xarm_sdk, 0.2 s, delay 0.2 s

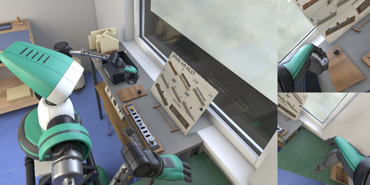R 328 -497 333, 0 0 -100, 100 0 0, 96, tips 15 -12 123, 21 106 124, 4 106 125, -13 107 122, -28 104 102. L 514 274 79, 1 0 -100, -100 3 -1, 21, tips 15 -27 124, 24 -62 126, 6 -63 125, -10 -41 57, -21 -41 52. Base. Camera 122 -771 981, 29 69 -67, 92 -39 0
right.set_servo_cartesian([328.4, -497.1, 333.4, -180.0, 0.0, 90.0])
right.set_gripper_position(850)
right.move_thumb(14.9, -12.0, 123.1)
right.move_index(21.1, 105.6, 124.2)
right.move_middle(3.9, 106.3, 125.3)
right.move_ring(-12.6, 106.7, 121.6)
right.move_little(-28.2, 104.3, 102.2)
left.set_servo_cartesian([513.8, 274.4, 78.9, -179.4, 0.0, -91.8])
left.set_gripper_position(182)
left.move_thumb(14.9, -27.0, 124.0)
left.move_index(23.9, -62.2, 125.6)
left.move_middle(6.2, -63.0, 125.0)
left.move_ring(-9.7, -41.2, 56.9)
left.move_little(-21.4, -40.8, 51.8)
base.move(0.0, 0.0, 0.0)

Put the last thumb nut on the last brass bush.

right.set_servo_cartesian([328.8, -497.5, 333.0, -180.0, 0.0, 89.9])
left.set_servo_cartesian([474.8, 182.9, 91.8, -179.5, 0.4, -83.3])
left.set_gripper_position(49)
left.move_thumb(16.9, -40.0, 121.1)
left.move_index(22.1, -54.4, 122.8)
left.move_middle(6.1, -59.4, 123.8)
left.move_ring(-10.2, -43.4, 55.7)
left.move_little(-21.0, -40.6, 51.9)
